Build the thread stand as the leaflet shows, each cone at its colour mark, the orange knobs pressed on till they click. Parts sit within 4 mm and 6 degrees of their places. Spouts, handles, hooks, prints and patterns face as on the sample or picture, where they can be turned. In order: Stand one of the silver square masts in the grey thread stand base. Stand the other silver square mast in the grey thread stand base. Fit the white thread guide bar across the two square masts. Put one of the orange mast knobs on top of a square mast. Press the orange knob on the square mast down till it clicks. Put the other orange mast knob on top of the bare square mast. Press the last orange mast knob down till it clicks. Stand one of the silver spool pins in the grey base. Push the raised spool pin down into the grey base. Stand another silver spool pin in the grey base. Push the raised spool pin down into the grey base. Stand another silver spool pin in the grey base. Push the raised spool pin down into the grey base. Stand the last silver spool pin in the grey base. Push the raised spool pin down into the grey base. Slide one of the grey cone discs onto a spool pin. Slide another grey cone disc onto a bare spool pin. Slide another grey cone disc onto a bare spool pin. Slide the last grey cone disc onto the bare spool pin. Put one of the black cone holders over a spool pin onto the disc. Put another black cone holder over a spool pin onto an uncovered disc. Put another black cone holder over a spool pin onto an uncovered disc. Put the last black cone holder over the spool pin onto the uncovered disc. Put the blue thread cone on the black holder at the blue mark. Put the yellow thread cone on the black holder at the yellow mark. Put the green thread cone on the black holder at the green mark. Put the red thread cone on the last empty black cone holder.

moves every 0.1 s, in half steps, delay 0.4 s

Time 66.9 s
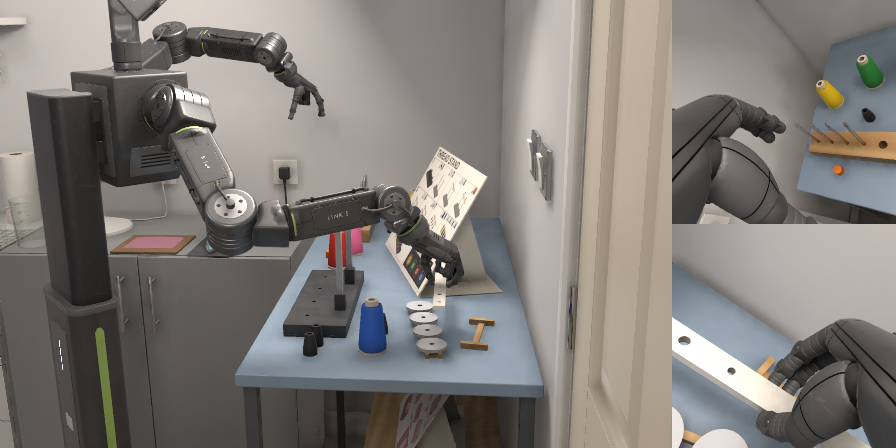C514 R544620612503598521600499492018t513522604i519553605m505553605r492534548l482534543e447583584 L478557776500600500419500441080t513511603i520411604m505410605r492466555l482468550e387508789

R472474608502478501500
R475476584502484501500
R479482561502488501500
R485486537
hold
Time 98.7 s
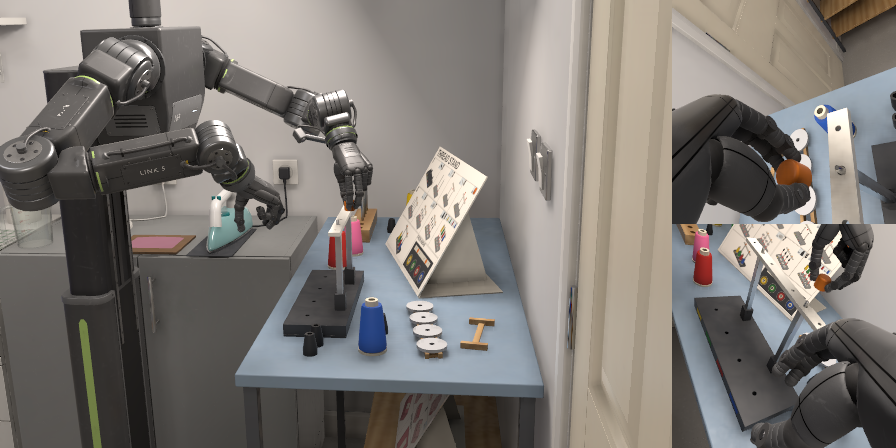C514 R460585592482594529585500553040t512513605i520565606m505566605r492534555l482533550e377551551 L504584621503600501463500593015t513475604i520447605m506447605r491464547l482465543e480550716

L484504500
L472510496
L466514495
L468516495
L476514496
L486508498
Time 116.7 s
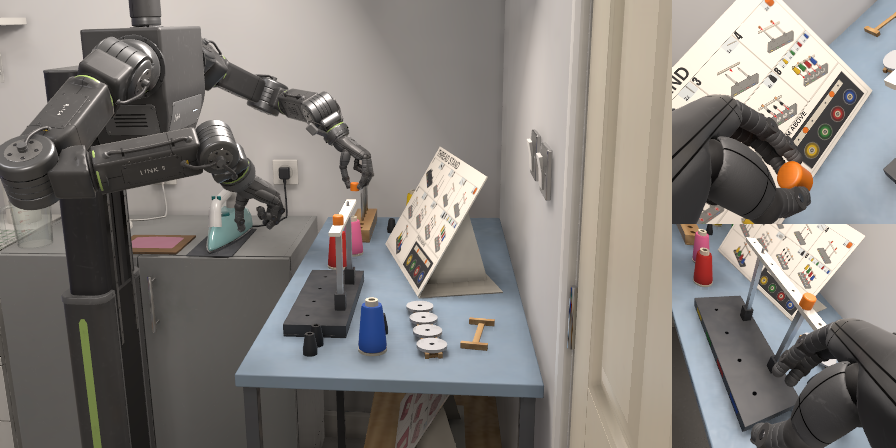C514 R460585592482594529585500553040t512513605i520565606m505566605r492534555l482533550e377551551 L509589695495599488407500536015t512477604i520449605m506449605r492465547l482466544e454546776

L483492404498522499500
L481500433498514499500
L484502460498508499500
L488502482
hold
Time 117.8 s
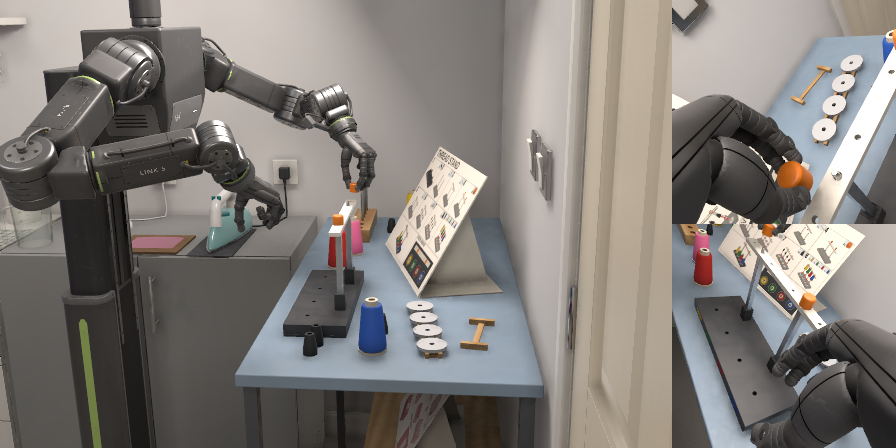C514 R460585592482594529585500553040t512513605i520565606m505566605r492534555l482533550e377551551 L508584664491599490421499561015t513477604i520449605m506449605r491464546l481465543e471551754

L498500506
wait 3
L498498501
hold
hold
L495500496
L488504490
L483508481
L476512475
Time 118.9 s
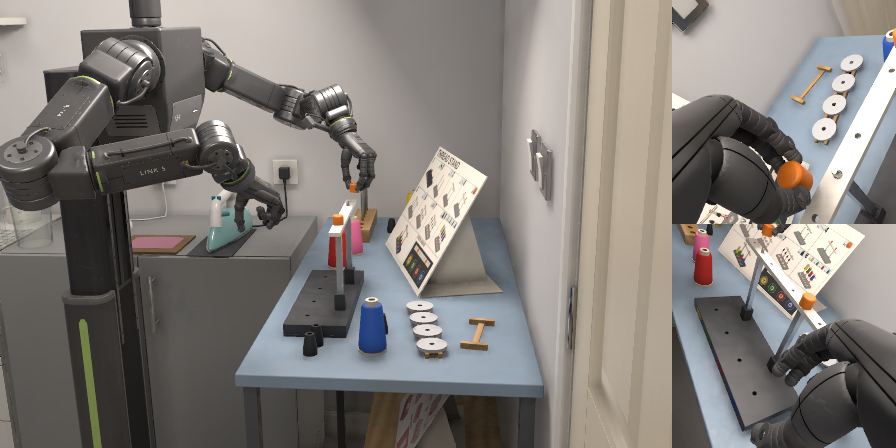C514 R460585592482594529585500553040t512513605i520565606m505566605r492534555l482533550e377551551 L508584664491599490421499561015t513477604i520449605m506449605r491464546l481465543e471551755

L478514475
L482512483
L490508491
hold
hold
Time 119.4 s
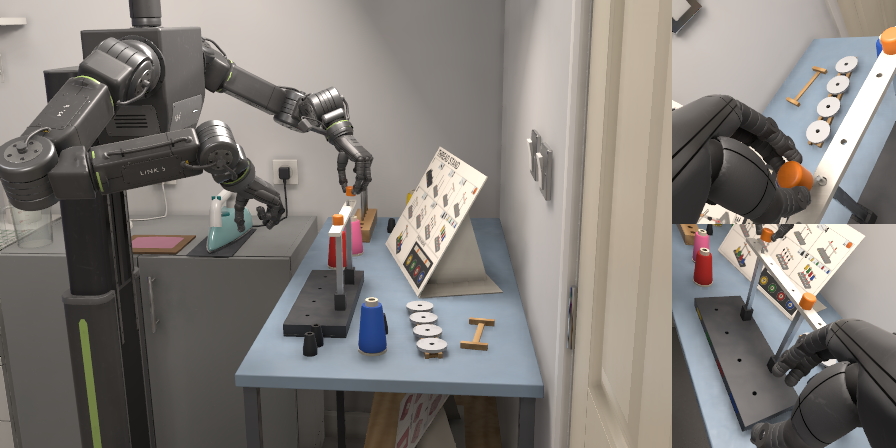C514 R460585592482594529585500553040t512513605i520565606m505566605r492534555l482533550e377551551 L505586660491599490421499561015t513477604i520449605m506449605r491464546l481465543e471553752

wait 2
L498502501
L498506501
L497510503
L497510503
hold
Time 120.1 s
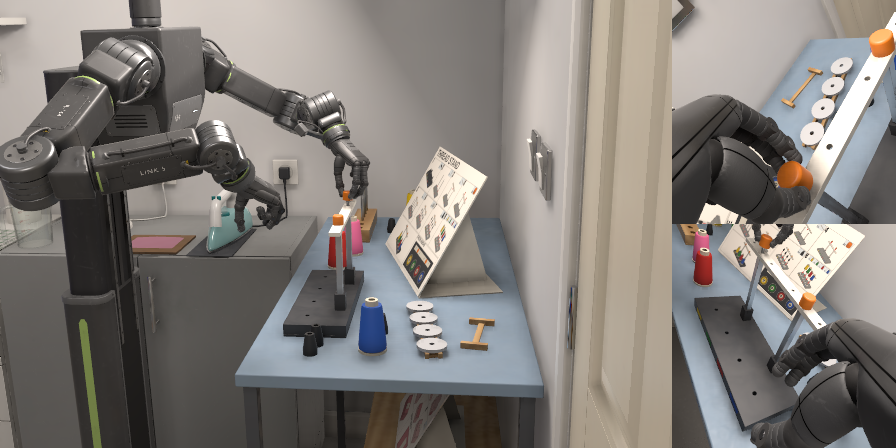C514 R460585592482594529585500553040t512513605i520565606m505566605r492534555l482533550e377551551 L504587659491599490421499561015t513477604i520449605m506449605r491464546l481465543e471554751

L499504502
hold
hold
hold
L498504501t502490497i499505498m499505498
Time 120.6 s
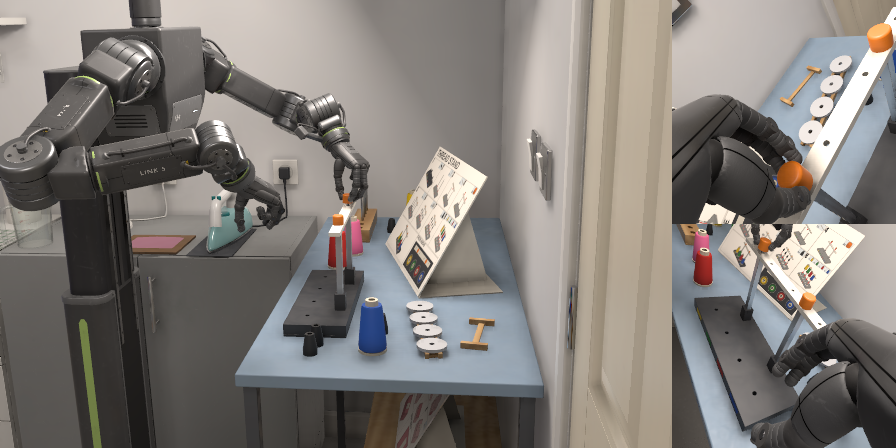C514 R460585592482594529585500553040t512513605i520565606m505566605r492534555l482533550e377551551 L504589659491599490421499561015t513477604i520449605m506449605r491464546l481465543e470555751

L498508501t502488497i499506498m499506498
L498508501t502487497
Li499507498m500507498
hold
hold
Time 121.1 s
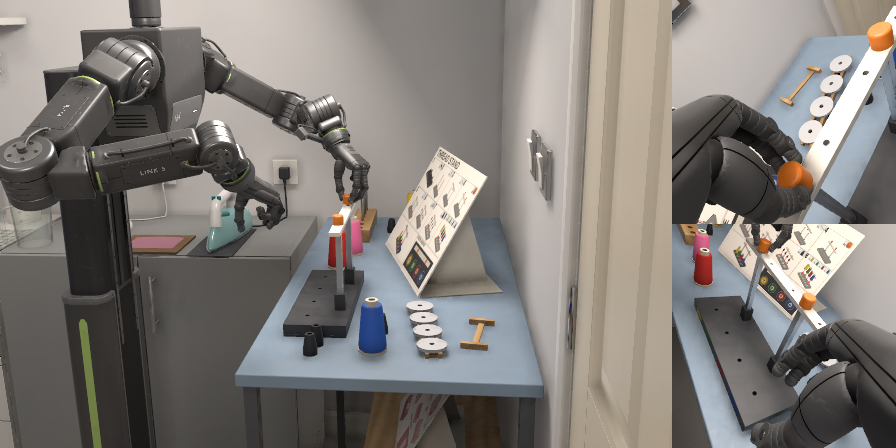C514 R460585592482594529585500553040t512513605i520565606m505566605r492534555l482533550e377551551 L504589659491599490421499561015t513477604i520449605m505449605r491464546l481465543e470555751

hold
Lt500493498i499503499m500503499
Lt500499500i500499500m499500500
L498498501t500501500m500499500
Lt500501500i500498500m500498500
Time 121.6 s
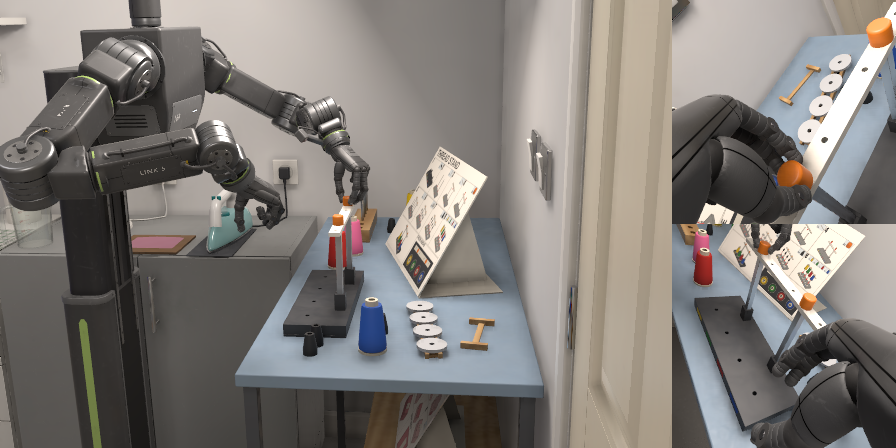C514 R460585592482594529585500553040t512513605i520565606m505566605r492534555l482533550e377551551 L504590659491599490421499561014t514477604i521450605m505450605r491464546l481465543e470555751

L499490504t500502500i500498500m500498500
L497480503t500502500i500497500m500497500
L497472503501500498500t500506500i500492500m500491500r500501503l500501503
L495468503504500495500t499495500i499503500m501504500r500502509l501503508e513480497
L495474503506500493500t499493500l501502507e516476496
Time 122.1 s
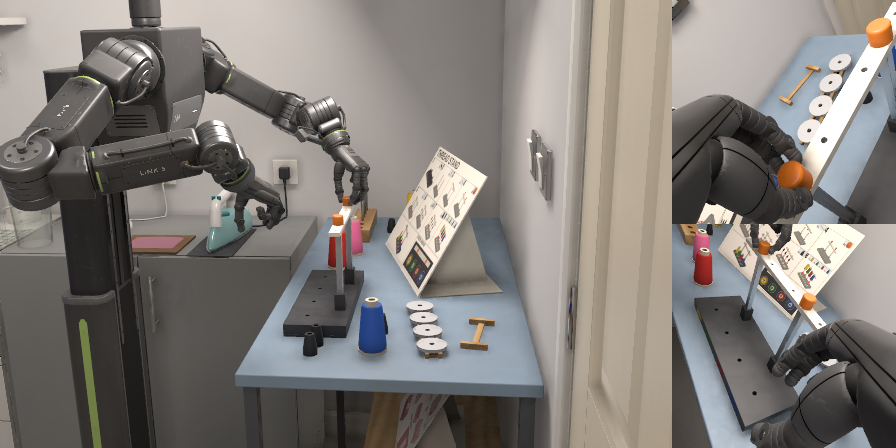C514 R460585592482594529585500553040t512513605i520565606m505566605r492534555l482533550e377551551 L504590659491599490421499561019t513479605i521447605m505447606r491464546l481465543e470555751

L495484503508500492500i499506500m500506499e516476494
Lt500494500i500506500m500507499
Lt500495500i500505500m500506500
L498498501502500499500t500495500i500506500m500505500
Lt500495500i500506500m500505500
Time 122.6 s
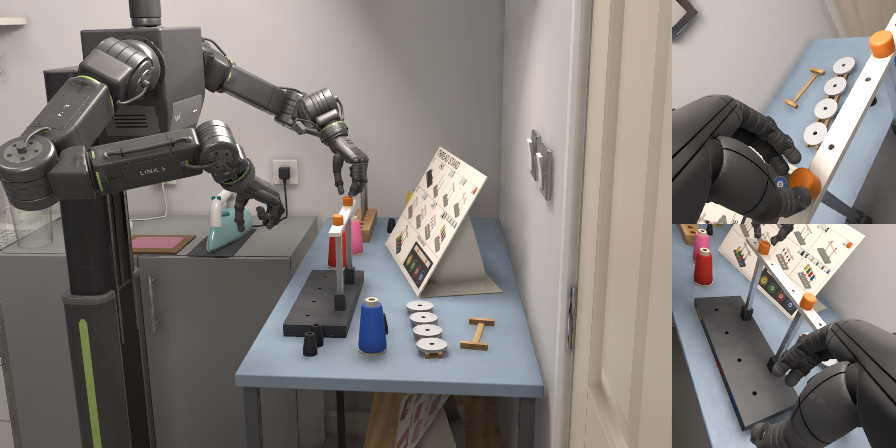C514 R460585592482594529585500553040t512513605i520565606m505566605r492534555l482533550e377551551 L503585659494600492421500561013t512475605i520449605m505449606r491466555l482467550e472552750

Lt500495500i500505500
Lt500495500m500503500
L497498503t500498499i499503499
Lt501493497i499504498m499504498r500500499l500500499
Lt501488496i498506498m499506497r500500497l500500498
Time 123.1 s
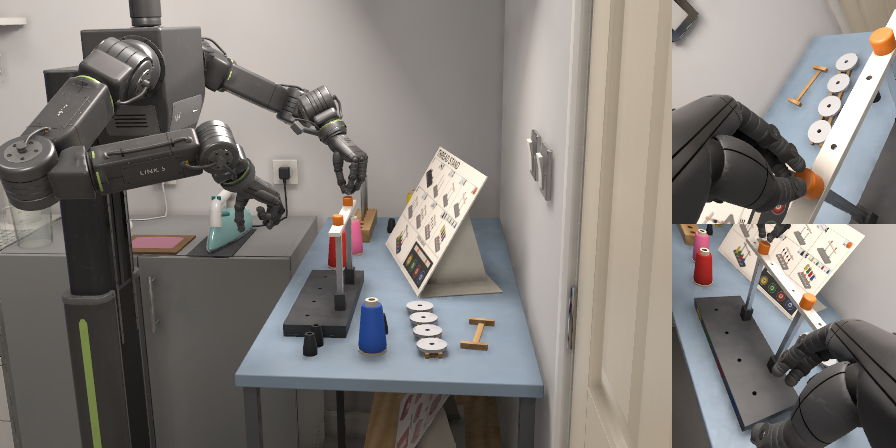C514 R460585592482594529585500553040t512513605i520565606m505566605r492534555l482533550e377551551 L503585659496600495421500561000t513468605i520456606m506457606r491466555l482467550e473551750

L498500501t501488496l501500498
L498506501t500496499i500502499m500502499l501500498
L498512501r500500498l501500498e503494503
L497516503m500501499r500500498
L497518503r500499498l500499499
L497518503r500499499
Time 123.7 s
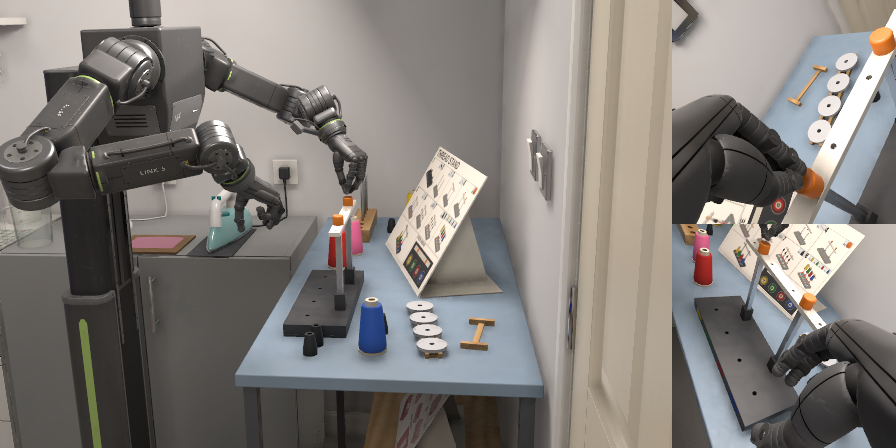C514 R460585592482594529585500553040t512513605i520565606m505566605r492534555l482533550e377551551 L503585659496600495421500561000t513464604i519459605m505459605r491466553l482467548e473551750

L499522504t501490497i499502499m500503499
L499524504t502485494i498505498m500506497r500500499l500500499
L499526504t502485494r500499498l500500498
hold
L501526504r500499498l500499498
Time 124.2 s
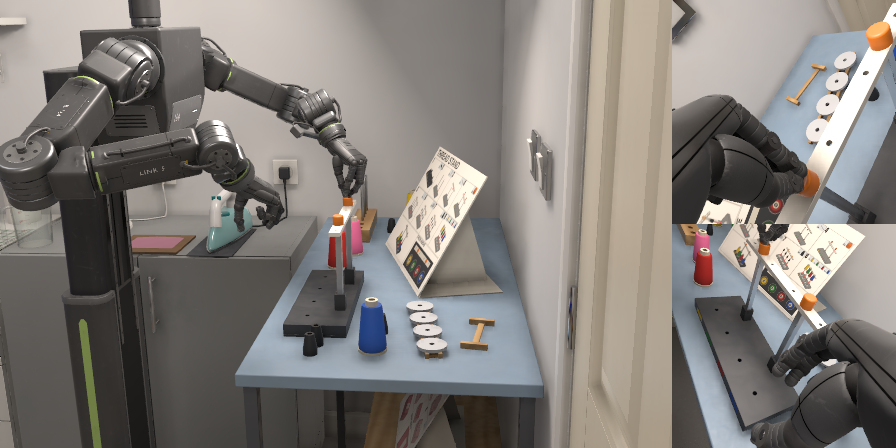C514 R459585592482594529585500553040t512513605i520565606m505566605r492534555l482533550e377551551 L503586659496600494421500561000t512466604i520461605m505459604r491465551l482466546e473550750

Lr500499498
hold
hold
L501520502l500500499
L499512502
L499500502
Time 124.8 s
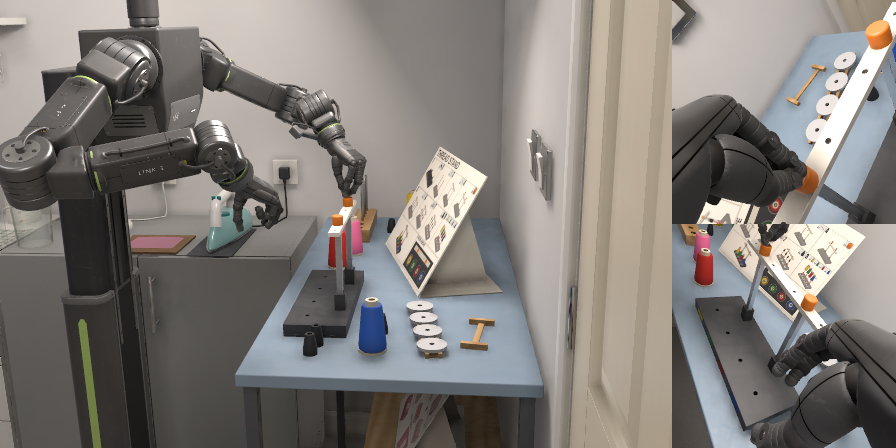C514 R459585592482594529585500553040t512513605i520565606m505566605r492534555l482533550e377551551 L503587659497600494421501561000t513463604i520460605m506460604r492464547l482465543e473551750

L497488503
L497480503m498505498
L495474503t501487495
hold
L495488503
hold
